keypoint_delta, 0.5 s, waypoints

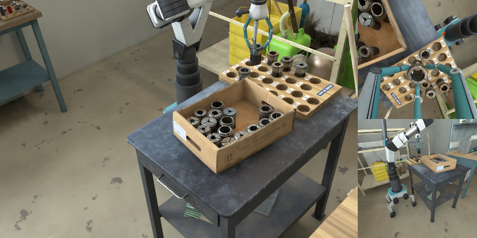R 269 779 1427, 0 100 0, 32 0 95, 50, tips 0 -31 198, 27 16 199, -28 16 199. Base. Camera 1771, -5 62 78, 100 8 0

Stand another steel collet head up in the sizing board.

R512522577509500513490500488t500518495i475485492m525485492 B500500500
